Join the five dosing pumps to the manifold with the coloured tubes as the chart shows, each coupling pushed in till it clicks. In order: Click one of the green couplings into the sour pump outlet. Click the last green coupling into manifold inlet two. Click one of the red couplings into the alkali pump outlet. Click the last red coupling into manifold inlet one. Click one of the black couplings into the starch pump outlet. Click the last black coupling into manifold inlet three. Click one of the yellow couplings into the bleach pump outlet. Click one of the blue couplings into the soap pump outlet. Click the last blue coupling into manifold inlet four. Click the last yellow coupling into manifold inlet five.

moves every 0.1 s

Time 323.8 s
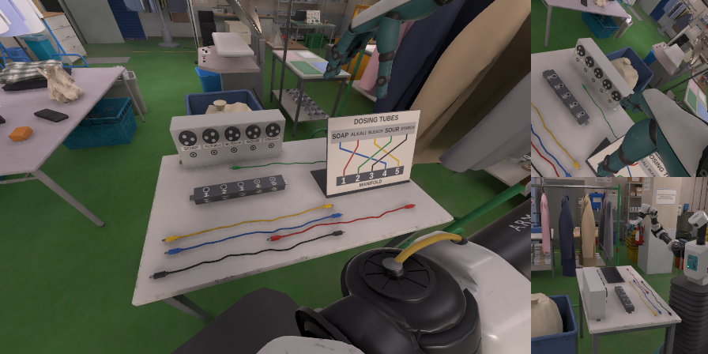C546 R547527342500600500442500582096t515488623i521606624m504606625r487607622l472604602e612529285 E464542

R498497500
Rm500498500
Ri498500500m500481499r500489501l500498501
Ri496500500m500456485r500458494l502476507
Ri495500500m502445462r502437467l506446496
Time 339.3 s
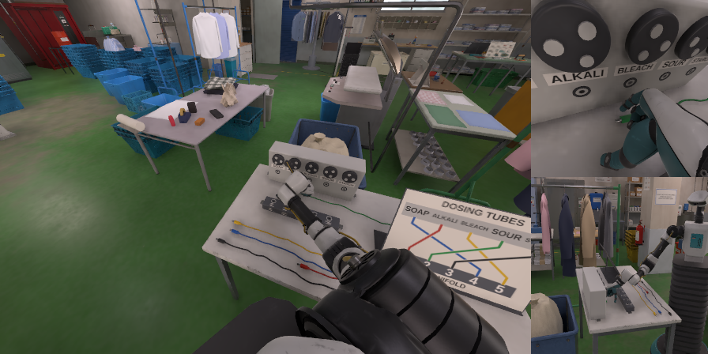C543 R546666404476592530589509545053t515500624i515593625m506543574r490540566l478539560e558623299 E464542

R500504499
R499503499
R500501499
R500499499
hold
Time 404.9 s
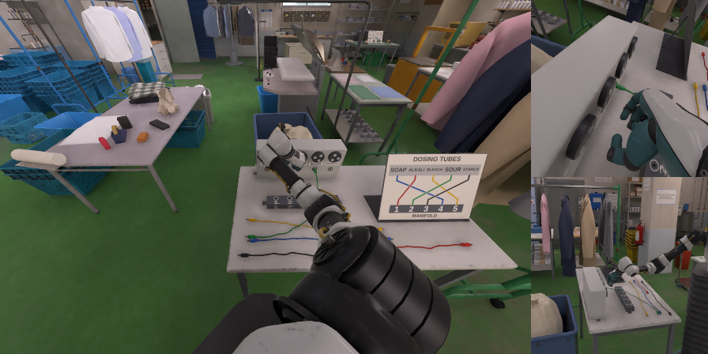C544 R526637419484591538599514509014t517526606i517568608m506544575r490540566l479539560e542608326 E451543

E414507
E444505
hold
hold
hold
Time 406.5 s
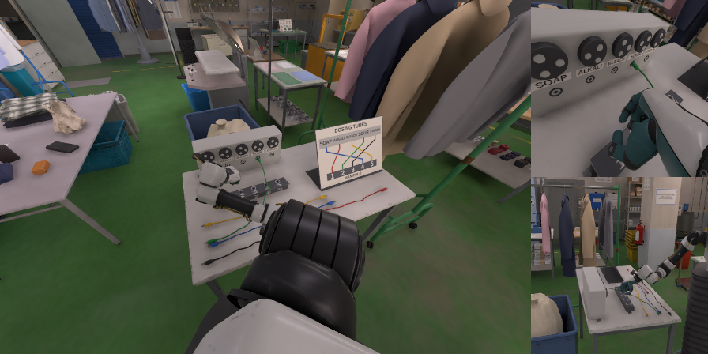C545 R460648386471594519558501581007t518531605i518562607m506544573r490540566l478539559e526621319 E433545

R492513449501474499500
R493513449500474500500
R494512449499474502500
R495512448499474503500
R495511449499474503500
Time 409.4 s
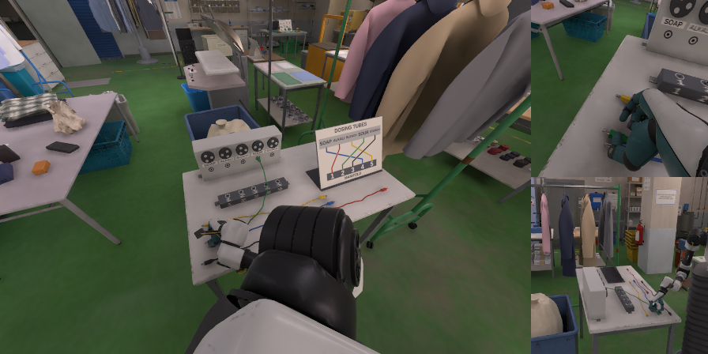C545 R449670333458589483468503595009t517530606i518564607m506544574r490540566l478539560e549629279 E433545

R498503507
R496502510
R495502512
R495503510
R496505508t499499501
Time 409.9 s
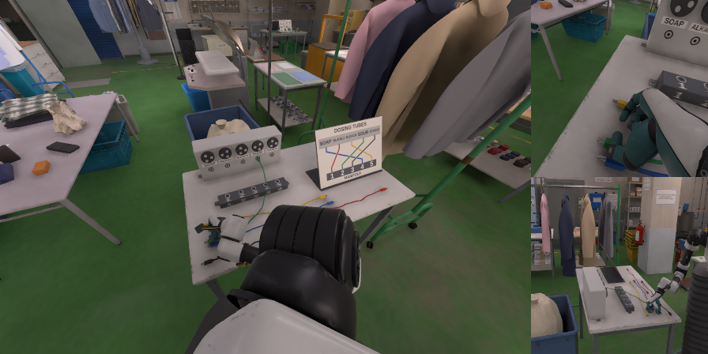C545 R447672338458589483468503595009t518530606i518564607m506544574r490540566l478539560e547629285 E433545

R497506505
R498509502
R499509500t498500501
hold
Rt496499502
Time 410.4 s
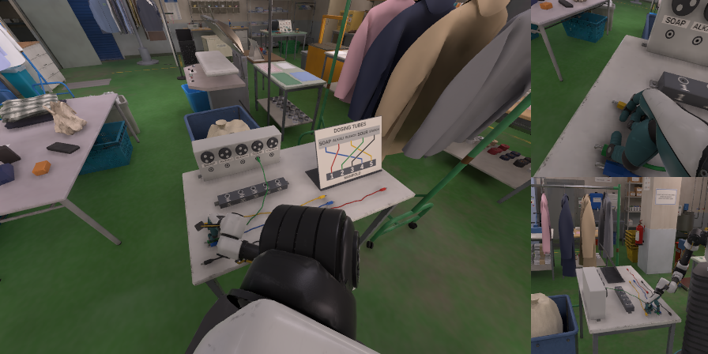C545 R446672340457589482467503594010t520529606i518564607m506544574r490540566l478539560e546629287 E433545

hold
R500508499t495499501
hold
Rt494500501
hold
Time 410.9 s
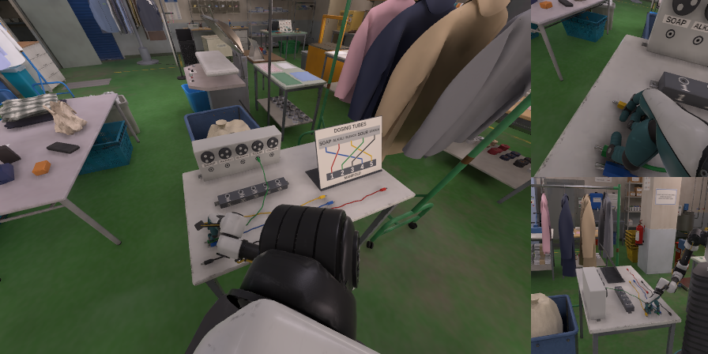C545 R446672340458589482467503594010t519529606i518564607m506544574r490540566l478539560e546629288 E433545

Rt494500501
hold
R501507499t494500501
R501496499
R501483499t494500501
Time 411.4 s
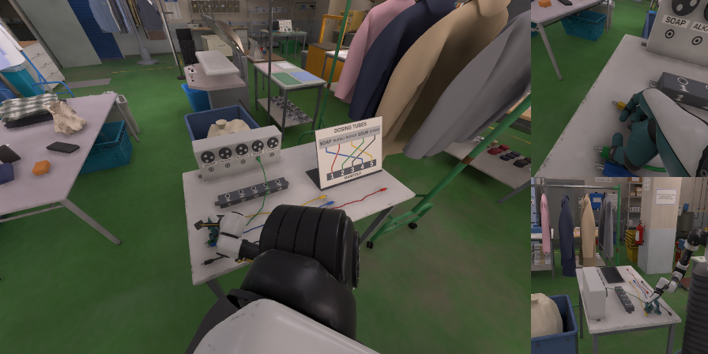C545 R447671340458589482468504595010t514529607i518564607m506544574r490540566l478539560e546629287 E433545

R499481499
R499489498t503500499
Rt504500499
hold
Rt501495499i499505500
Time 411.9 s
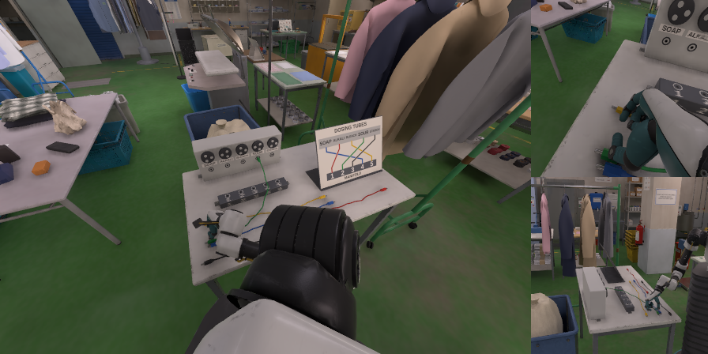C545 R447667340458589483468502595010t517529607i518564607m506544574r490540566l478539560e547628288 E433545

R499497499501501500500t499484504i498517504
R499494498503501499500t498482512i497524516
R498492497505500499500t498479517i498523517
R498492497505500499500t502485512
R498492497505500499500
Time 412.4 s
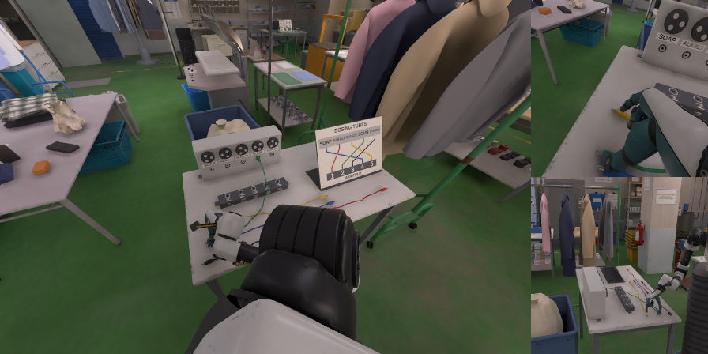C545 R447664339459591489468497595052t516502624i514594625m506544574r490540566l478539560e546630284 E433545

R498493498505500499500t500498501
R498493498505500499500t498499501
R498493497504500499500
R498492497504500499500
R498492497504500499500
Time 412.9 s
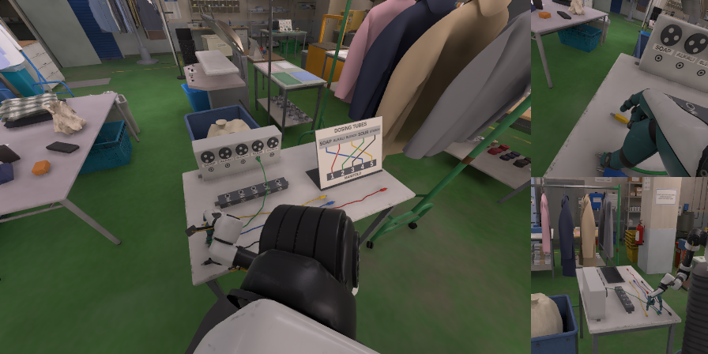C545 R446661338461592497468490594053t515500625i515594626m506544574r490540566l478539560e543631279 E433545

R499495498503501500500
R499498499
hold
hold
R498508500
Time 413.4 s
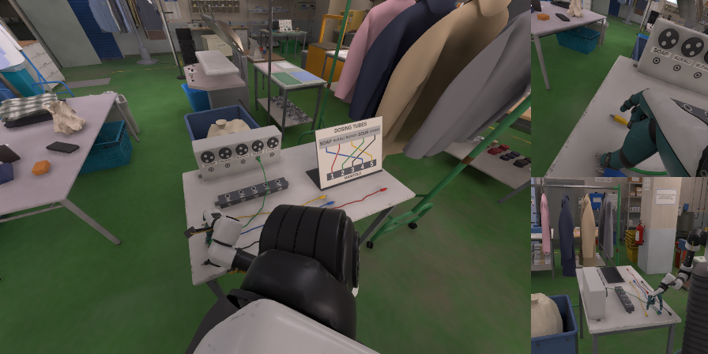C545 R446660338460592499469488594053t515500625i515594626m506544574r490540566l478539560e543632277 E433545

R498516500
R499514500
R499508500
R498505503
R498503506
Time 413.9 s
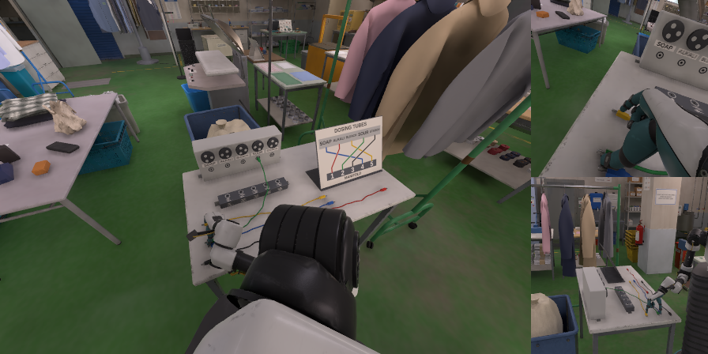C545 R446667339460592499469488594053t515500625i515594626m506544574r490540566l478539560e542632277 E433545

R497501512
R496500516
R495500519
R496499518
R498493510
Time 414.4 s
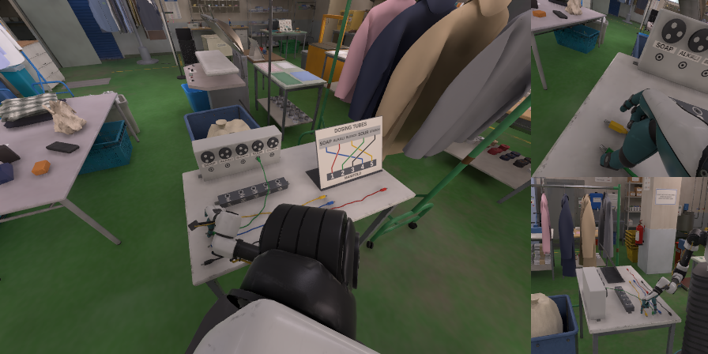C545 R444667348460592499469488594054t515500625i515594626m506544574r490540566l478539560e542631287 E433545

R500488500
R501486496
R502486496
R501491497
hold
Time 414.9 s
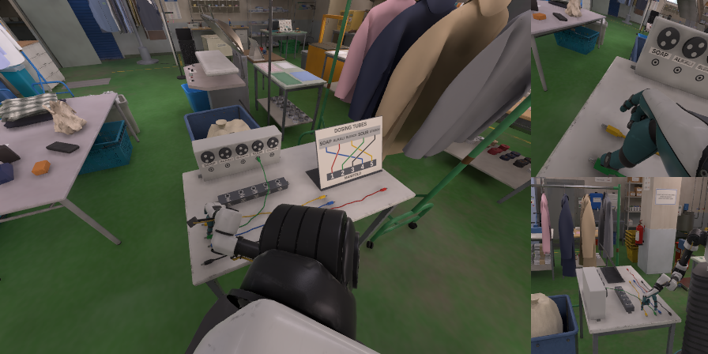C545 R445661347460592499469488594053t515500625i515594626m506544574r490540566l478539560e544630289 E433545

hold
hold
R500500497t500505498i500492495
R502501495498500500500t500509492i500489489
R503502493t500511485i501487482
R503502493498501500500t501510485i502490487
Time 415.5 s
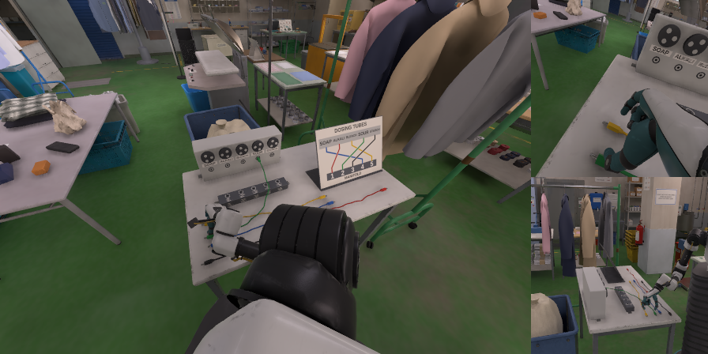C545 R446662345460592497469490595037t515510617i515581614m506544574r490540566l478539560e545630287 E433545

R503502493497501500500t501511489i502490493
R503502494497501501500t501512495i501490499
R503502494498501501500
R503502494498501500500t501509499i500495500
R503502493497500500500t500501500i500498499l501500499
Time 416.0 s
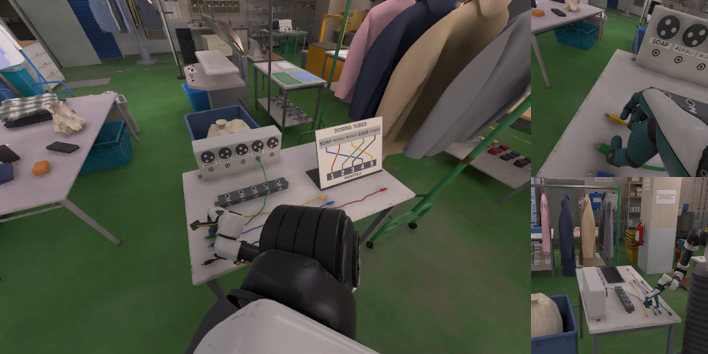C545 R448664342459591494471493596015t517525606i517568608m506544574r490540566l478539560e546629285 E433545

R503503493497500500500t500504498i501491496m500500498r500500498l501500498
R503502494498501501500t501500500i500498500m500500501r500500499l501500500
R503502494498501501500t501502500m500500501r500500501
R503502493498501500500t501505499i501496500m499500500r500501500l499500500
R503502493497501500500t501513495i502488494m500500497r500500497l500500498
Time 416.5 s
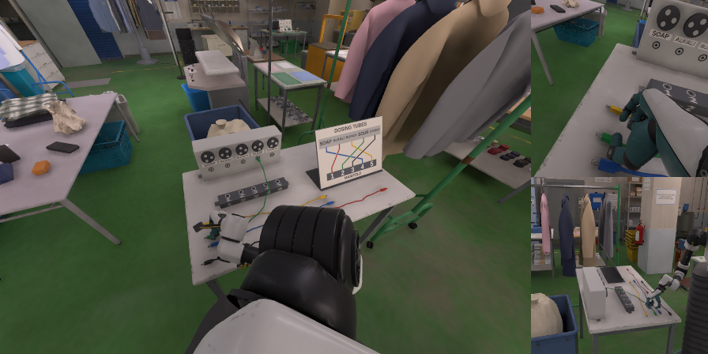C545 R450666339458590490472498596009t518529606i518563607m506544574r490540566l479539559e549629283 E433545

R503502493t500500501i500501500m500500501r499500500l500500501
R502503494498500501500m500500501r500500501l500500501
R502503494497500501500t499493503m500500502r500500502l500500501
R503502494497501500500
Rt500499500
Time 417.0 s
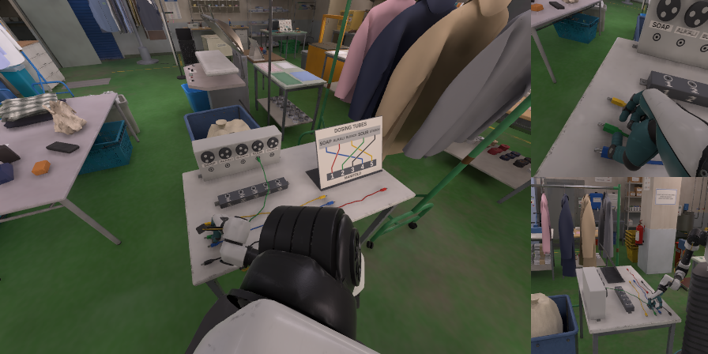C545 R452667336457589486473502596009t517529606i518564607m506543574r490540566l478539560e551628281 E433545

hold
R499499499
hold
R498500499
R492503500
R487507501
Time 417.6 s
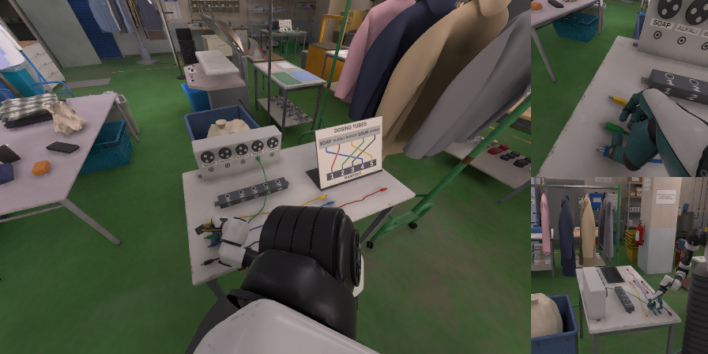C545 R450668335457589486474502596010t518529606i518564607m506543574r490540566l478539560e549629280 E433545

R489508501500500500500
R495508501
R498506504
R498503506
R497502507
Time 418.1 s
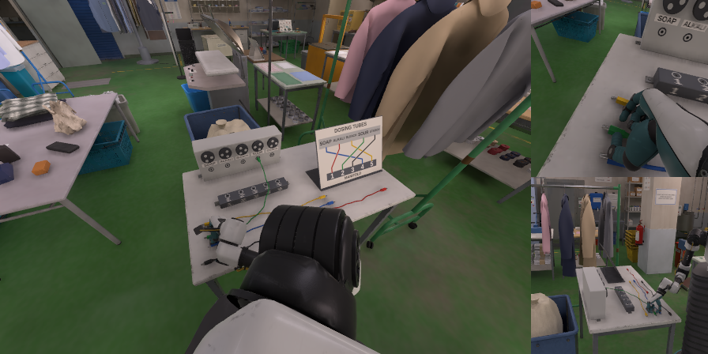C545 R448672338457589486474502596010t518529607i518564607m506543574r490540566l478539560e546630281 E433545

R497503506
R498504505
R498506504
R499506502t498500500
R500506499
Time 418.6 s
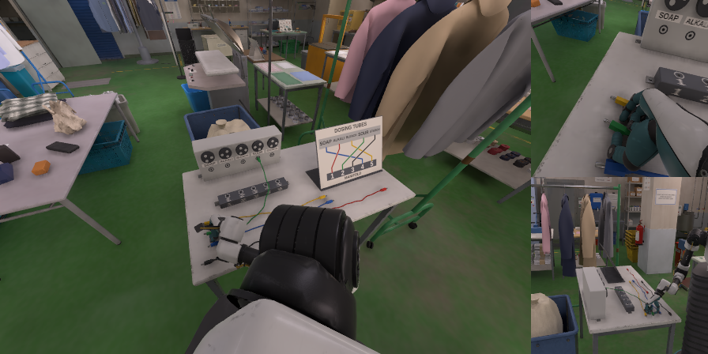C545 R447674340457589486474503596009t517529606i518564607m506543574r490540566l478539560e545630283 E433545

Rt499500500
hold
hold
Rt500505500i500496501
hold
Ri500496501
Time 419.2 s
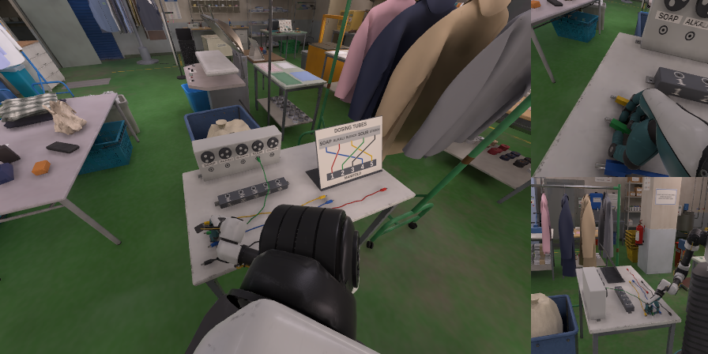C545 R447674340457589486474502596005t517532606i518562607m506543574r490540566l478539560e545630283 E433545

Rt500498500i499500500
Rt501506496i501492496m500500498r500500499l501500499
Rt502515491i503485491m500500497r500500497l501500497
Rt503521487i504480487m500500497
Rt502520489i504482489m500500497r500500497l501500497
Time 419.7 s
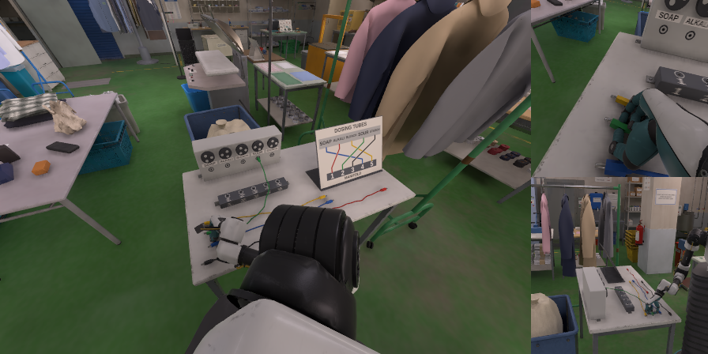C545 R447675340457589486474502596001t518535604i519559606m506543571r490540564l479539557e545630283 E433545

R499498500t502520489i504481489m500500497r500500497l501500497
R499493500m500500497
R499488500m500500497r500500497l500500498
R499482499t503516490i503484491m500500497r500500497l500500498
R499477499t502512493i502488494m500500497l500500498
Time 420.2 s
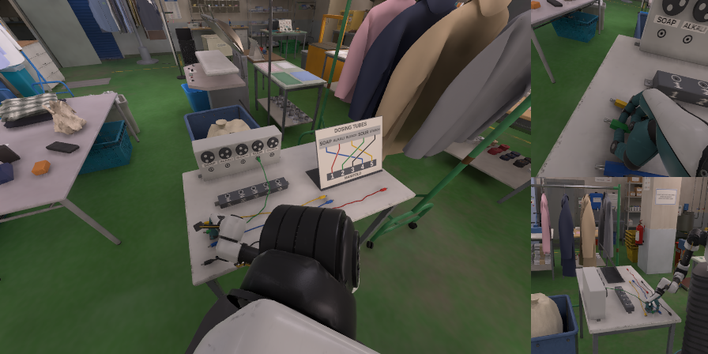C545 R447670340457589486474502597001t517535606i519559607m506544567r490540559l479539554e546630284 E433545

R499473499t502508496i501492496m500500497r500501497l500501498
R499477499m500500497
R499487499t502509495m500501498
Rr499501499l500501499
hold
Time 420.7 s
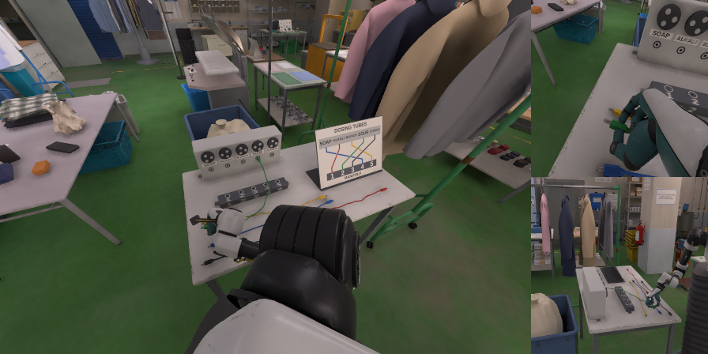C545 R447662340457589486474502596002t517534606i518559607m506544563r490541557l479540551e547629287 E433545

hold
Rm500501500r500502499l500501500
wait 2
R502497505504497498500
R506494514511493494500
R510491520517490491500
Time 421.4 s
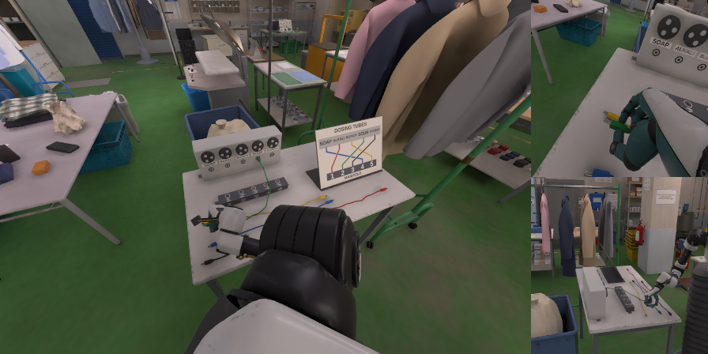C545 R450661344463593493467494594003t517534606i518559607m506545563r490543556l478542551e549627290 E433545

R511490522519488490500
R512490523520488488500t502510495i502491495
R512490524520488487500
R511489523520488487500t502513493i502489494
R511490523520488487500t502512494
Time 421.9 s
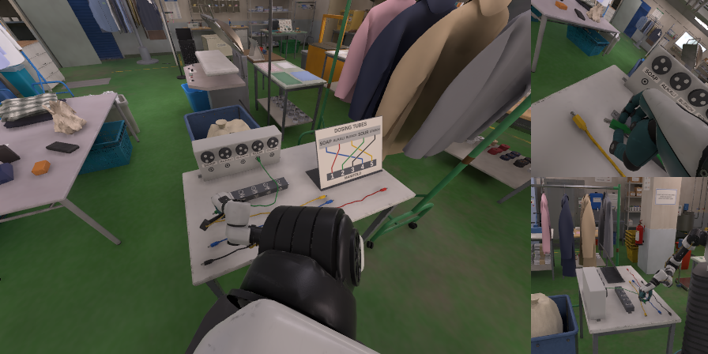C545 R457656357483596521444473578002t518535606i518559607m506545563r490543556l478542551e555620302 E433545

R512490523520489486500t502513493
R511490522519489486500t501509495i501492496
R511491521519489485500
R511491522519489485500
R510492522518490485500
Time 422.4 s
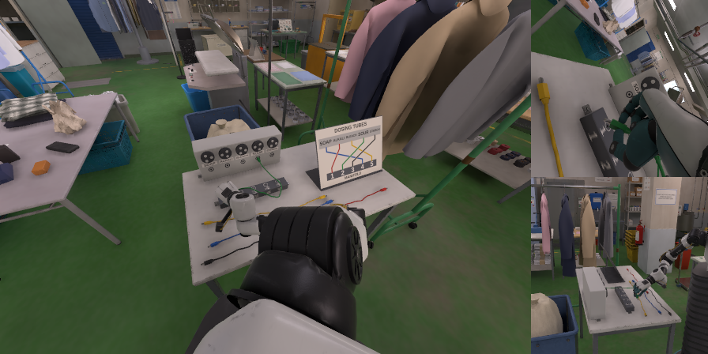C545 R465651371500586552422468553003t517534606i518559607m506545563r490543556l478542551e561610313 E433545

R510492522518490484500
R510492521518490483500
R510492521519490483500
R510494520518491483500
R510495520517491482500
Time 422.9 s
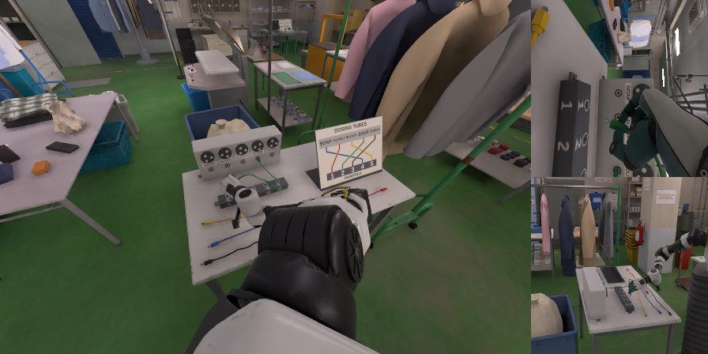C545 R471647383513562577406482530003t517534606i518559607m506545563r490543556l478542551e563601321 E433545

R510496520517490482500
R510499521517490482500
R507505515512493487500
R504512507506497493500
R501512501
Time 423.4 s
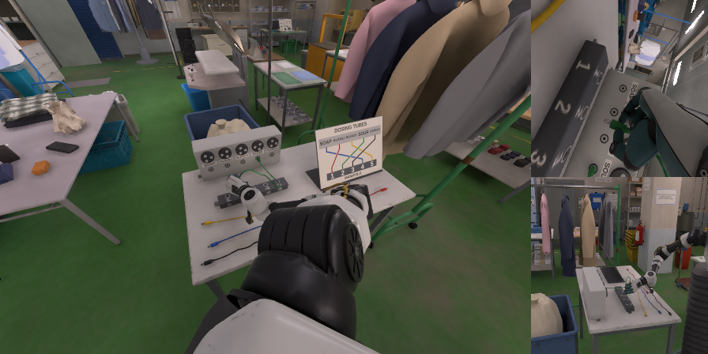C545 R476650391515542590401500516003t517534606i518559607m506545563r490543556l478542551e563599323 E433545

hold
hold
R498499500
hold
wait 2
R500501498499500500500
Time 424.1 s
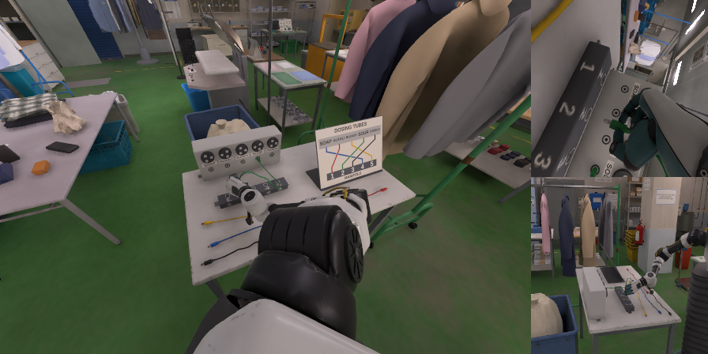C545 R475650392514542590401500516003t517534606i518559607m506545563r490543556l478542551e562601321 E433545

R500504498498500500500
R500505498498500500500
R500505499498500500500
R499506499
R499507499
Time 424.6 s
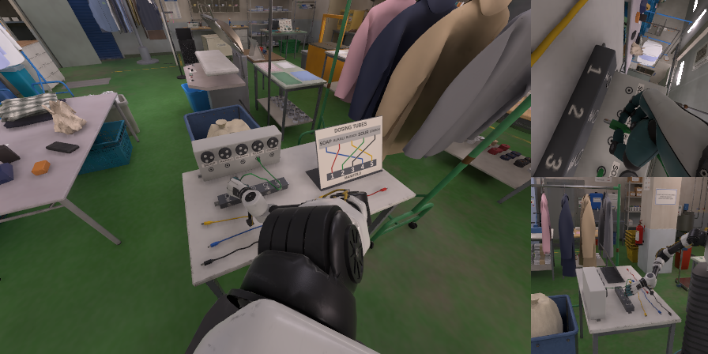C545 R476654391514545588401500516003t517534606i518559607m506545563r490543556l478542551e562603319 E433545

R499507499
R499507499
R498506499
R499506499
R499504500
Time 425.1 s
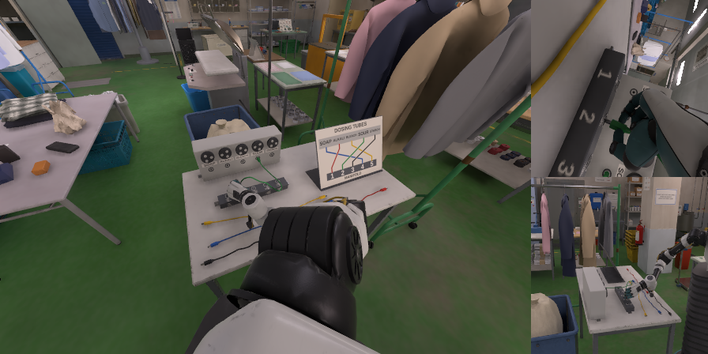C545 R476658391514544588401500516003t517534605i518559607m506545563r490543556l478542551e561607316 E433545

R499503499
Rt502510495i502491495
R500501500t503513494i502489494
Rt503515492i503487492
Rt503517491i503485491
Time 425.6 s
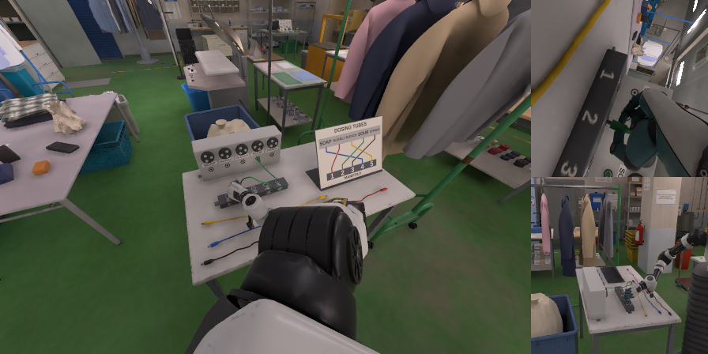C545 R476659391514544588401500516002t517535605i518559607m506545563r490543556l478542551e560607316 E433545

Rt504520488i504482488
R500502499500500501500t504521487i504481488
R502504498500500502500t504522486i504480487
R502505498500500503500
R503506499500500503500
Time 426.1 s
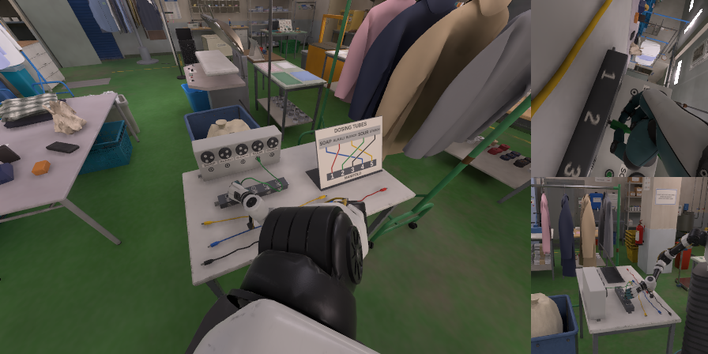C545 R476660391513544589401497516002t517535606i518559607m506545563r490543556l478542551e561607316 E433545

R503506498500500502500
R503506499500500501500
R503506499499500501500
hold
hold
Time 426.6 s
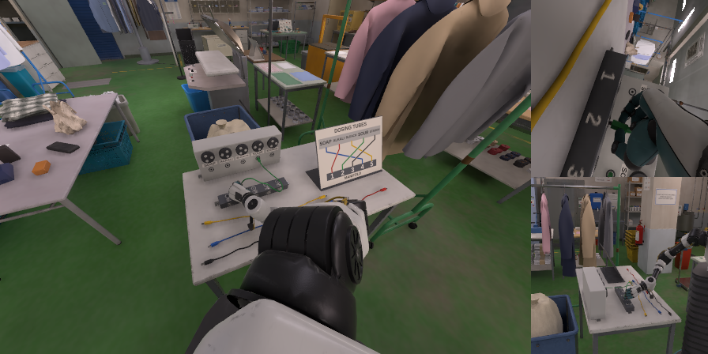C545 R476660391511544589401493515002t516536606i518559607m506545563r490543556l478542551e561606317 E433545

R502506499
R503507498
R503507497
R505507497
R507507499
R507507501
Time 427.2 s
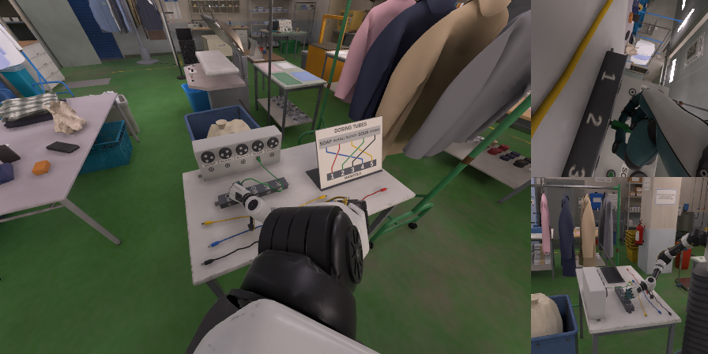C545 R477660391510544589401493515001t515537606i518560608m506545563r490543556l478542551e562606317 E433545

R505507502
R502507502
R500507502
R499507500
R499507498
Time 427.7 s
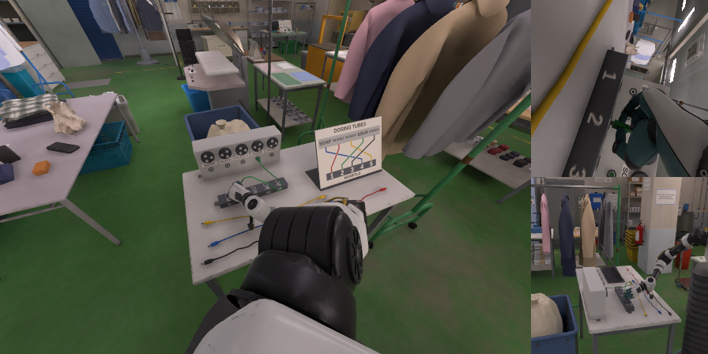C545 R476660392510544589401493515001t515537605i518560608m506545563r490543556l478542551e561607317 E433545

R501507498
R504506499
hold
Ri505477485
hold
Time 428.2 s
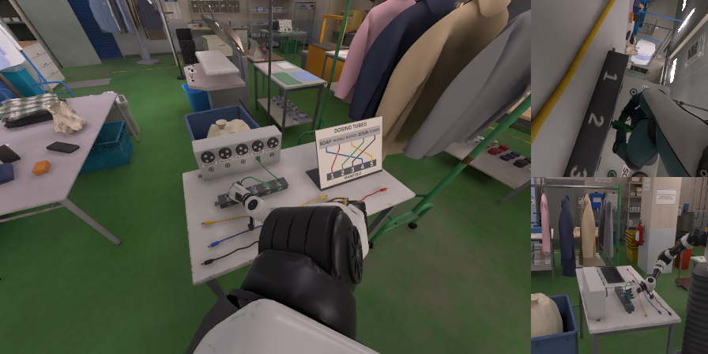C545 R477661391510545589401493515001t514537605i518560608m506545563r490543556l478542551e561607317 E433545

hold
R503507498
R504508496
R503509496
R501508499
R501508501
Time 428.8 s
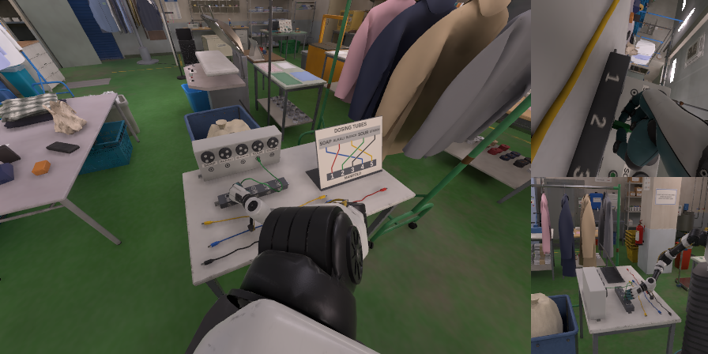C545 R476662391511545589401493515001t514537605i518561609m506545563r490543556l478542551e561608315 E433545

R502505502
R504506502
R507506502
R509507501
R509508498
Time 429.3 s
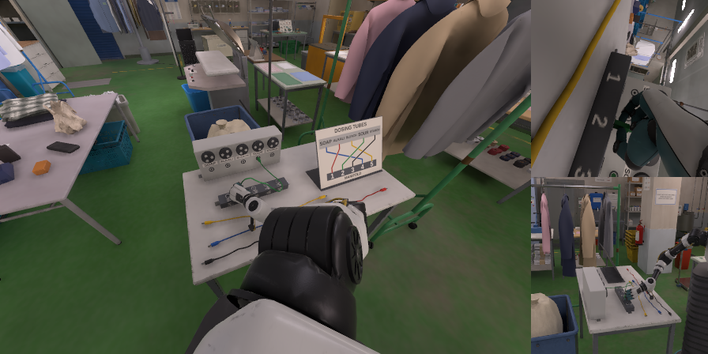C545 R477662391510544589401493515000t514538605i518561609m506545563r490543556l478542551e562607317 E433545

R508509498
R505509499
R504509500
hold
hold
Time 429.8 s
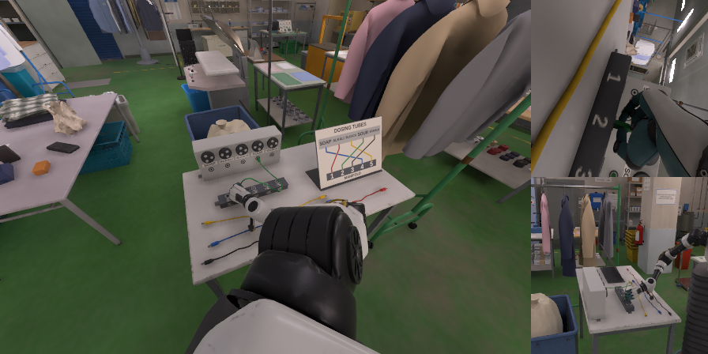C545 R477662391510544589401493515000t514538605i518561609m506545563r490543556l478542551e561608316 E433545

R500500500500500499500
R501500500499501499500
R501499500
R500497500500500499500
R500497500
